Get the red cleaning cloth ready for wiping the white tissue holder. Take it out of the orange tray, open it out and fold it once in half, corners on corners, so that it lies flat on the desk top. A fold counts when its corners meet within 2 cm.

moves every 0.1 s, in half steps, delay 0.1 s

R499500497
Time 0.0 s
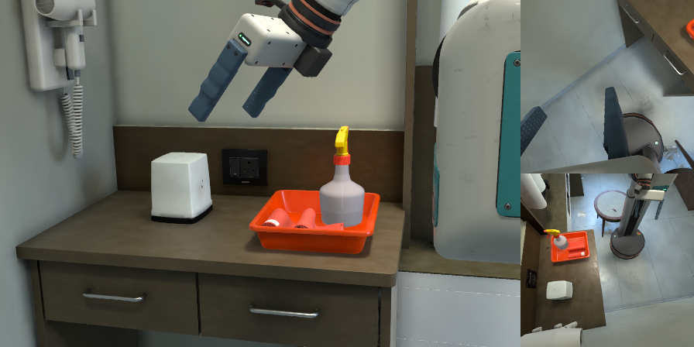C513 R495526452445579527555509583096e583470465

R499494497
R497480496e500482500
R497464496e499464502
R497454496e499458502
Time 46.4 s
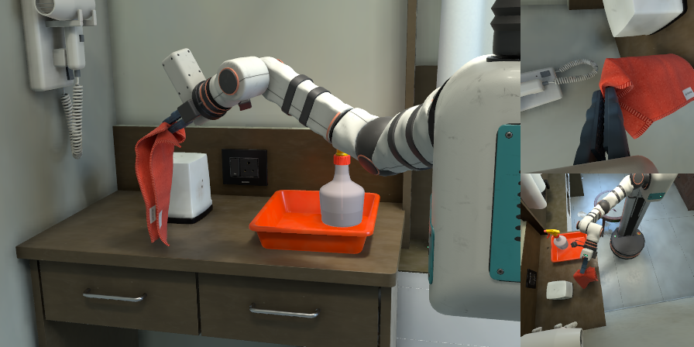C513 R456546547435545561546588484004e545544480

hold
hold
hold
hold
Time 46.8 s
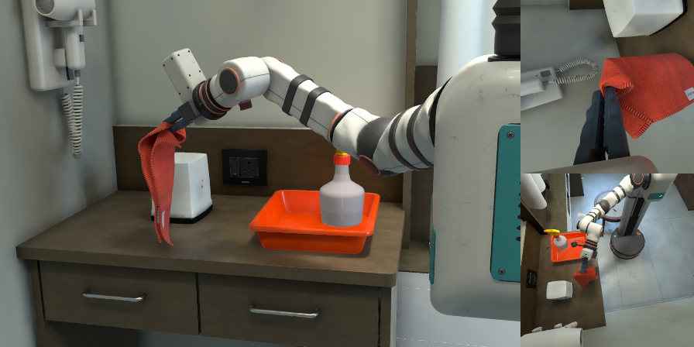C513 R456546547435545561546587485004e545544480

hold
hold
hold
hold
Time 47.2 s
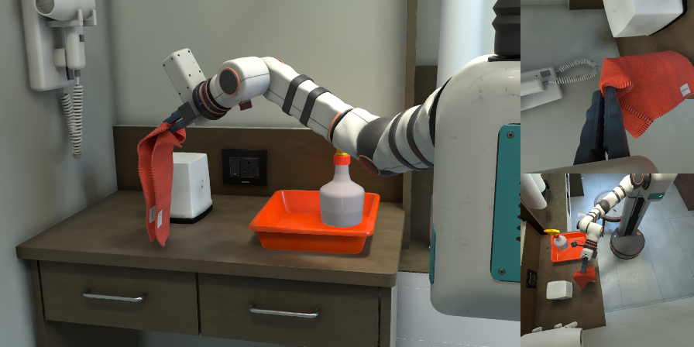C513 R457546547435545561546587485004e545544480

hold
hold
hold
hold
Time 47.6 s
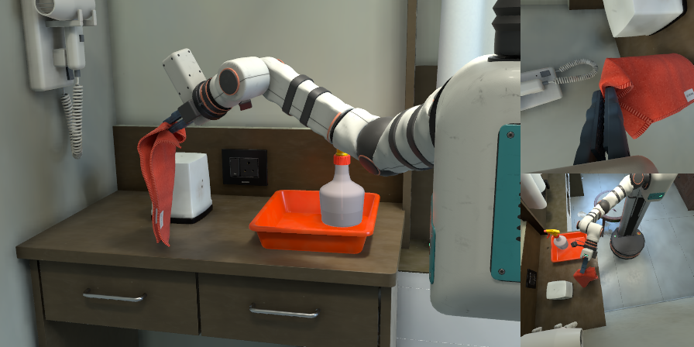C513 R457546547435545561546587485004e545544480

hold
hold
hold
hold
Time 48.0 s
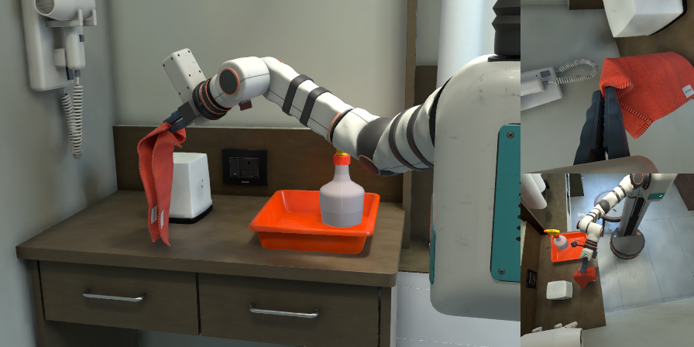C513 R457546547435545561546587485004e545544480

hold
hold
hold
hold
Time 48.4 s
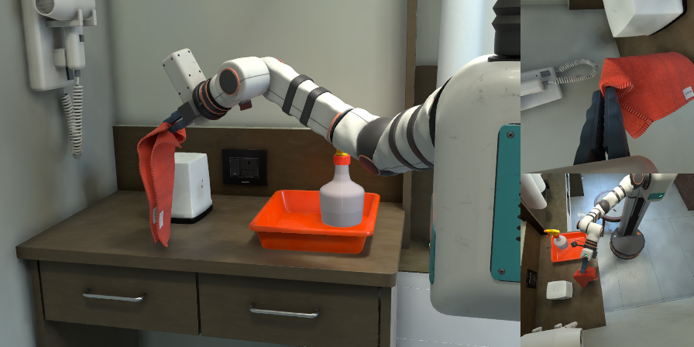C513 R457546547435545561546587485004e545544480

hold
hold
hold
hold
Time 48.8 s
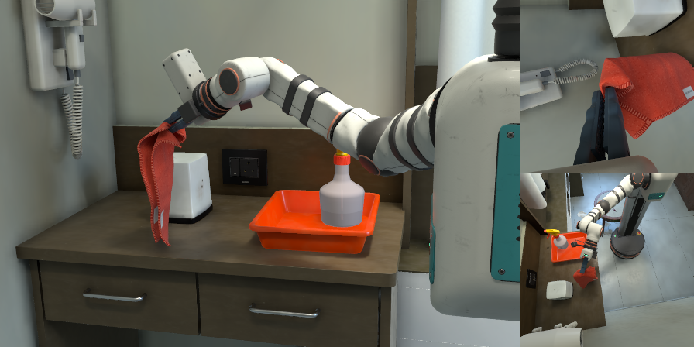C513 R457546547435545561546587485004e545544480

hold
hold
hold
hold
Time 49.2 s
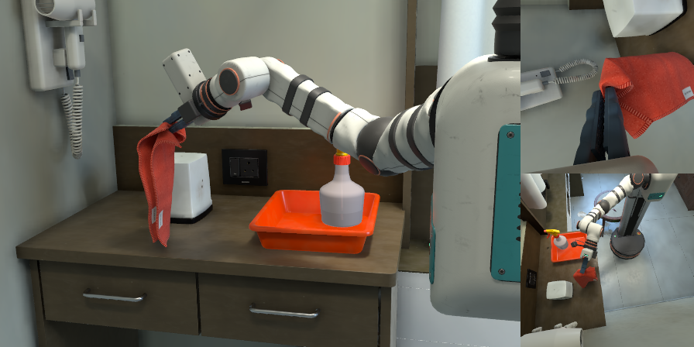C513 R457546547435545561546587485004e545544480

R457498509506502514500
R413500520510506528500
R406504516510506528500
R422506511511506526500
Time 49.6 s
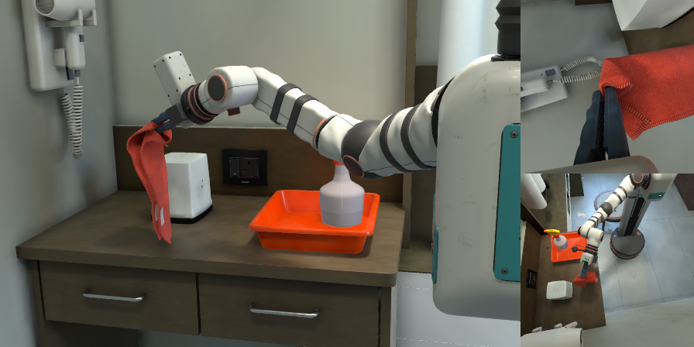C513 R445546550432535564535593487004e532543476

R439510509510506523500
R472532501
R507550495501500498500
R541548490495498484500
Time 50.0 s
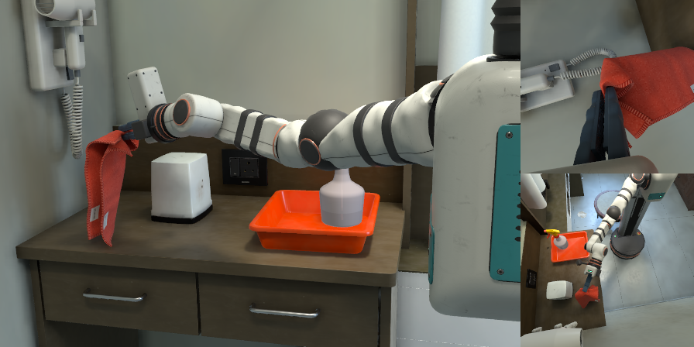C513 R434552552430524567524597490004e525541472

R566536485490496472500
R580534481488496467500
R581540479486496466500
R569542484484494465500
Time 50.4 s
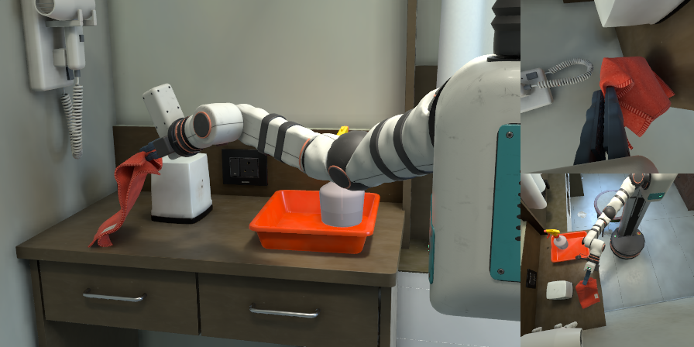C513 R449562550435542564543589485004e540549477

R557542489484494465500
R553542489486496466500
R551544488486496466500
R553546489486496466500
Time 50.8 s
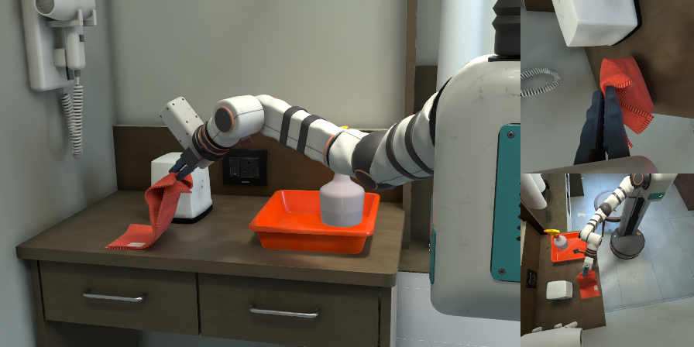C513 R461571547446563556564574479004e544548479

R553550489486496466500
R551552488488496467500
R549554487488498467500
R549556487488498467500
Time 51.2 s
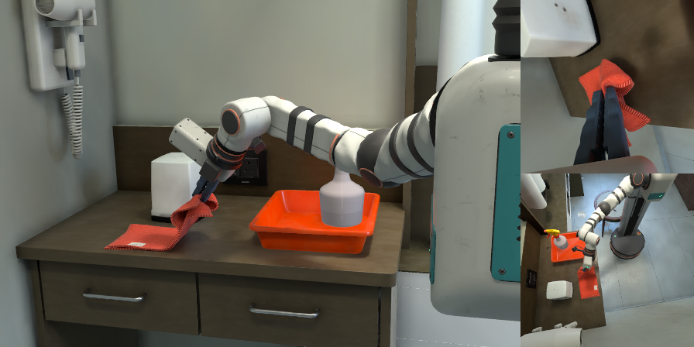C513 R472583546463579548581553475004e545548479

R547554488487498469500
R549554487487498469500
R545550487488498471500
R527528491493498483500
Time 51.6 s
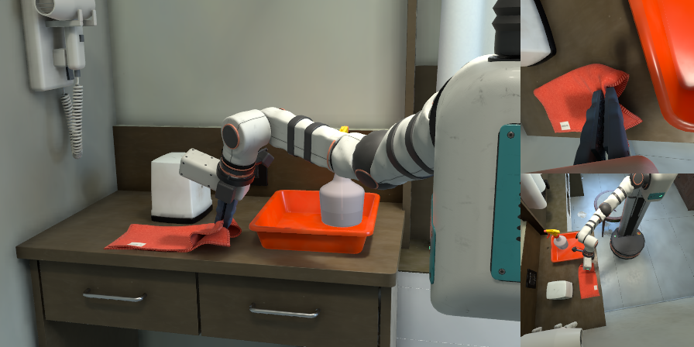C513 R483596543483590540592529473004e542548478

R509506496498500495500
R502498496
hold
R501498498500500500510
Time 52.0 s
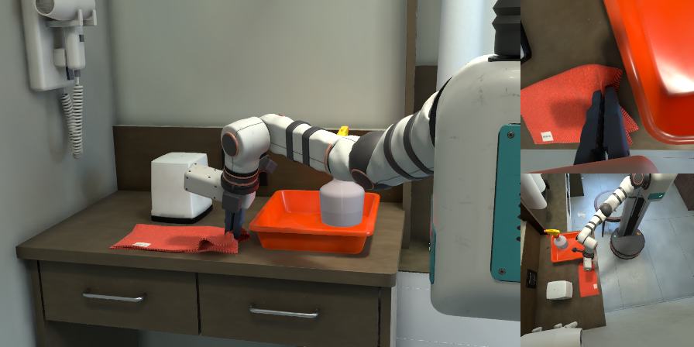C513 R485598543487592538593525472004e542548478

R501496498500500500505
R502492496501500498514
R502488496
R499480497500500500510
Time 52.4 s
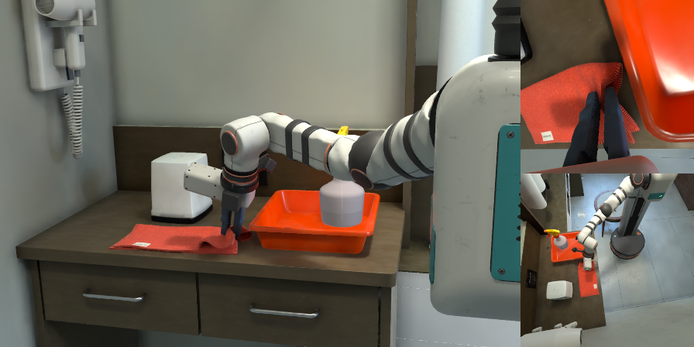C513 R485597543488592538593524473018e542548478

R496462498
R496448498500496500500
R496448495503488499500
R496452495504480497504
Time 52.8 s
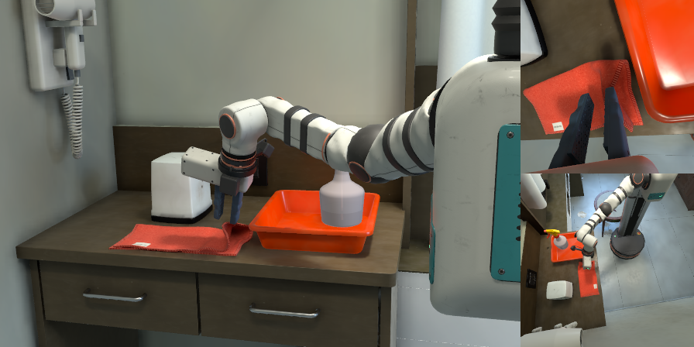C513 R484588543486591538594524477021e542545479

R495460493505472494500
R493466492507466495500
R493470492507466495500
R496470491505466494504
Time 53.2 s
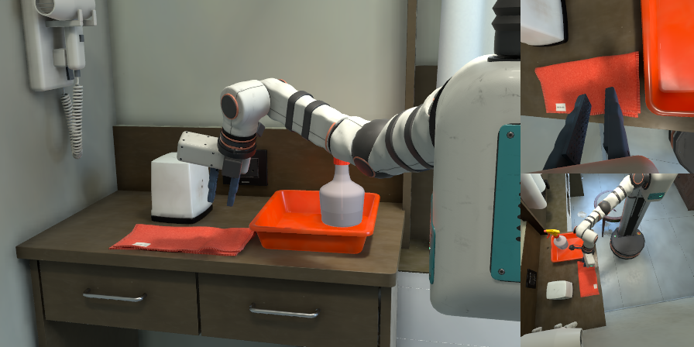C513 R482580542481590539598521501025e544544480

R494468490505464494500
R494468490505464494500
R494468490507466495500
R494468490506466497505
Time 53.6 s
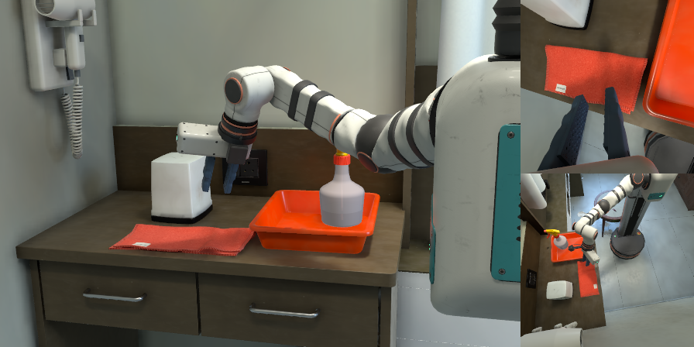C513 R480573540474589537594515529029e545542481

R494470490505466496500
R494470490505466494500
R492468489505464494500
R494468490507464495504
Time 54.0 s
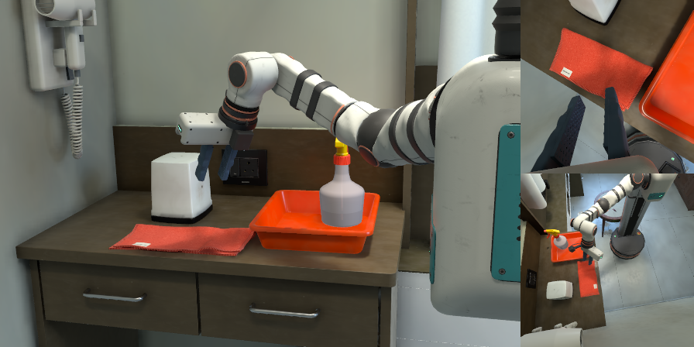C513 R479566538469589533583509554034e545540481

R494468490507466495500
R494470490505466494500
R494470490505466494500
R494472490507468495500
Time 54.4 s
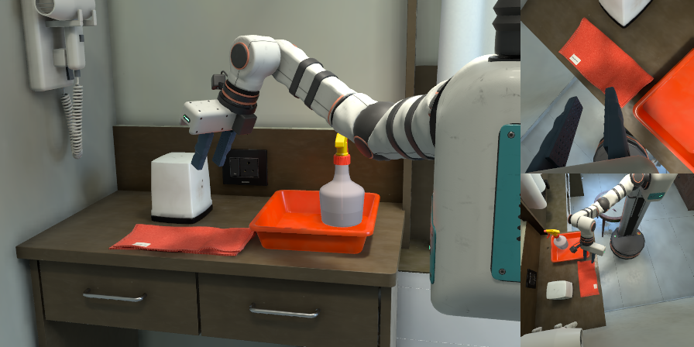C513 R477560537464589528566503575038e544538482

R497482492504482497500
hold
hold
hold
R501504498
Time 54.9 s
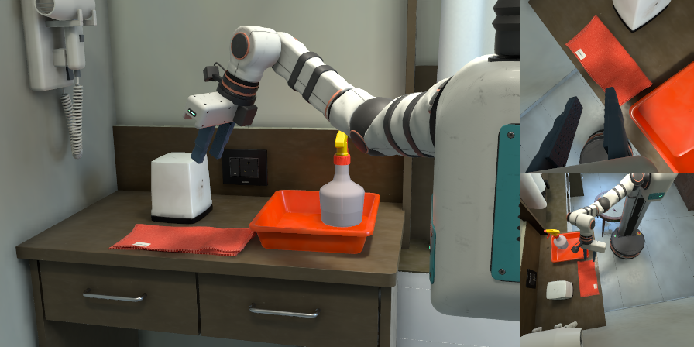C513 R477558536463589526559501580038e543537482

R501514498e500514500
R502528496e500530500
R502540496e502540501
R501548498e503542499
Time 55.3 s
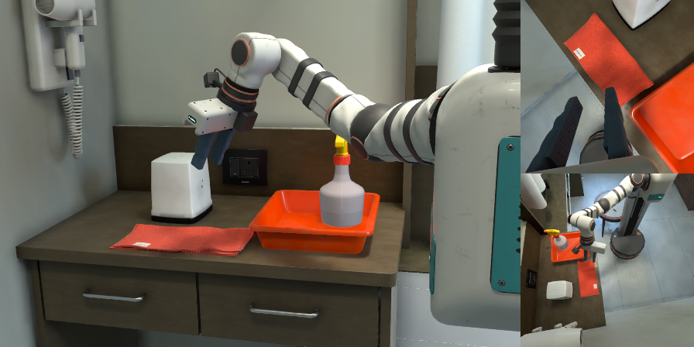C513 R477563536463589526560501580038e543543482

R501544498e500540500
R502540496e500540500
R502536496e500540500
R501538498e498540499
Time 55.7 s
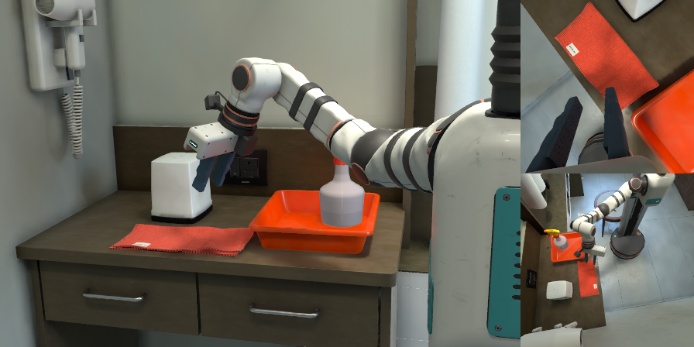C513 R477573536463589527560501580038e544552482

R501540498e498540499
R501540498e500540500
R502536496e500538500
R502530496e497536501
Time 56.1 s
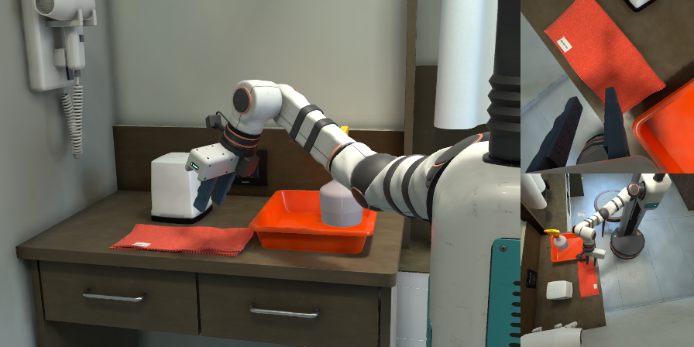C513 R477582536463589527560501580038e544561482

R501516498e496524500
hold
hold
hold
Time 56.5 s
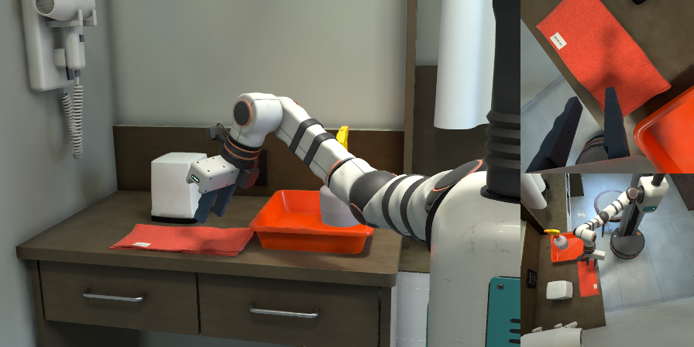C513 R477585536463589526560501580038e543564482

hold
R499530497502486501500
R497558496502474501500
R499554497501480503500
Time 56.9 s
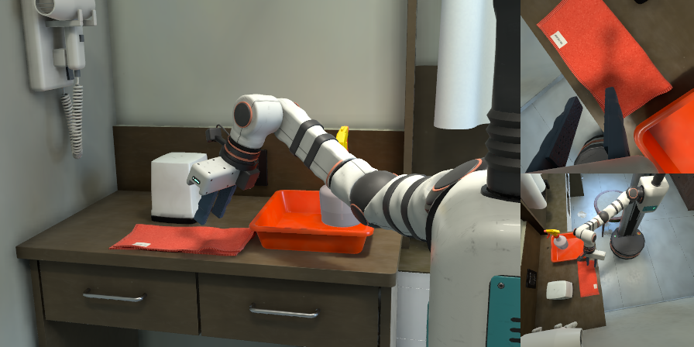C513 R477590536461589524554500584038e545566482

R499538497501490503500
R502528496
R502522496
R501512498
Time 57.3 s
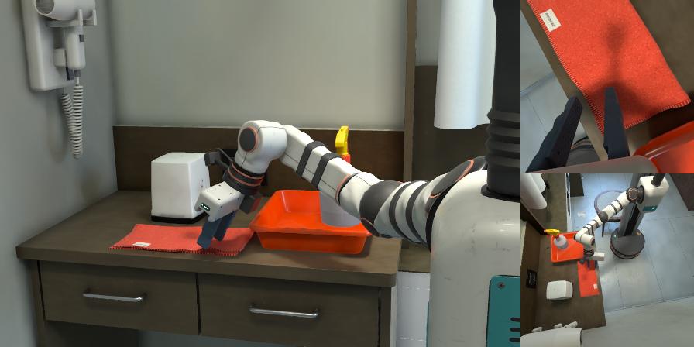C513 R476598536458588522548501588038e547569482

hold
hold
R499500497500500500497
R499500497500500500486
R500500496
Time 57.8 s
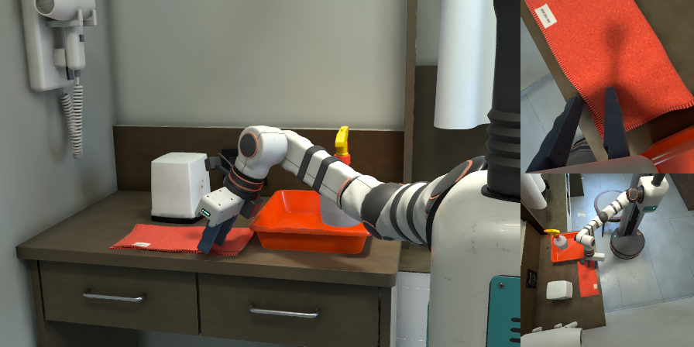C513 R476599536458588522548501588035e547569481

R500500496500500500486
R498500495
R498500495500500500488
R498500495
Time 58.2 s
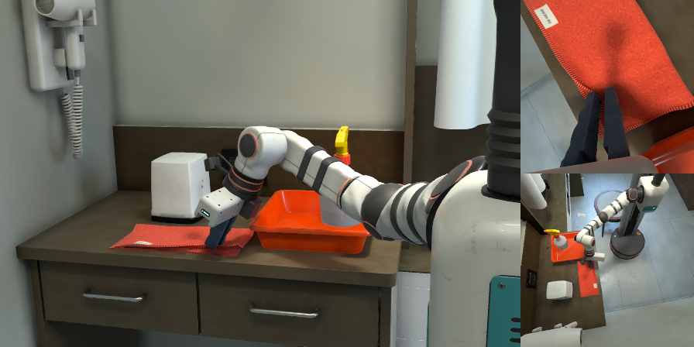C513 R476599535458588522548501588008e547569481

R500500496
R498500495
R498500495
hold
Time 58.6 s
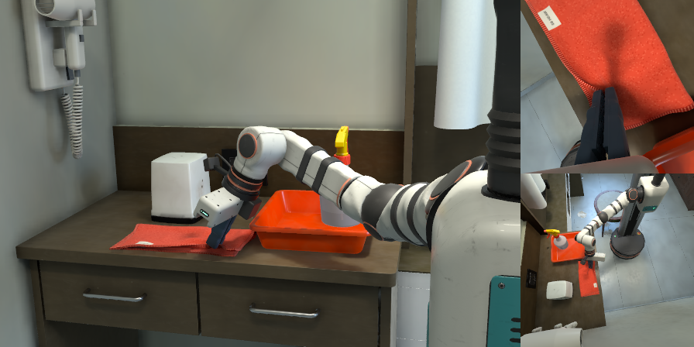C513 R476599535458588522548501588003e547569481

hold
hold
R494476511512502506500
R488454523525504513500
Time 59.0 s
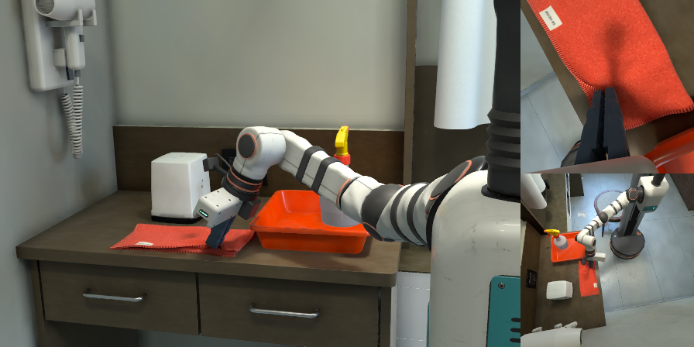C513 R475598535457587525548498588003e548569482

R485446533528506515500
R482448540530504516500
R480454548531502514500
R482462556534504513500
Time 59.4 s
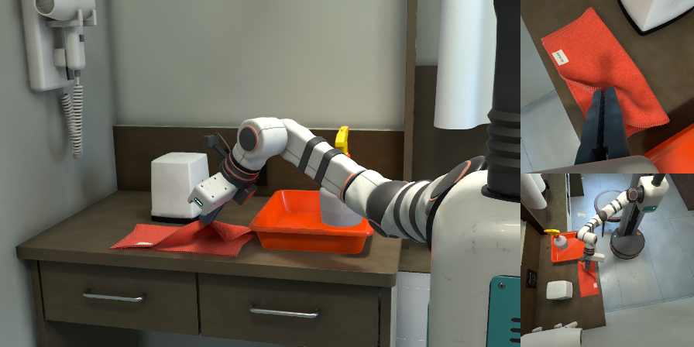C513 R471587545449574544552485584003e549568482

R487476561535504511500
R492486563533502510500
R495500565532500508500
R497514562534500504500
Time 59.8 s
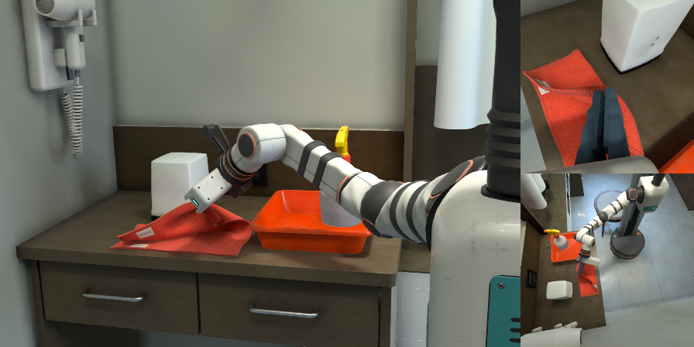C513 R469584559445557561554470578003e546568481

R499522558535498502500
R502524553531498500500
R504516531518500500500
R503504508
